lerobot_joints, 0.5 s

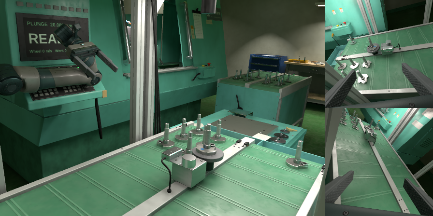R joints 47 35 -14 143 -112 88 -3, 533 -113 239, 59 69 -43, 80 -45 39, 128. L joints -31 83 88 144 -97 99 44, 411 496 341, 82 19 -55, 14 -98 -13, 117. Torso joints 622. Camera 1292 -181 508, -61 74 -28, 76 65 4
{"right_j1.pos": 47.4, "right_j2.pos": 34.6, "right_j3.pos": -13.7, "right_j4.pos": 142.7, "right_j5.pos": -112.1, "right_j6.pos": 88.4, "right_j7.pos": -2.7, "right_grip.pos": 100, "left_j1.pos": -30.6, "left_j2.pos": 82.8, "left_j3.pos": 87.9, "left_j4.pos": 143.6, "left_j5.pos": -97.0, "left_j6.pos": 98.6, "left_j7.pos": 44.1, "left_grip.pos": 91, "t1.pos": 621.9}

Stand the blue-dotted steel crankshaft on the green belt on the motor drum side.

{"right_j1.pos": 47.5, "right_j2.pos": 34.5, "right_j3.pos": -13.8, "right_j4.pos": 142.7, "right_j5.pos": -112.1, "right_j6.pos": 88.5, "right_j7.pos": -2.6, "right_grip.pos": 100, "left_j1.pos": -35.2, "left_j2.pos": 86.9, "left_j3.pos": 80.0, "left_j4.pos": 138.4, "left_j5.pos": -106.7, "left_j6.pos": 92.5, "left_j7.pos": 47.5, "left_grip.pos": 60, "t1.pos": 621.9}
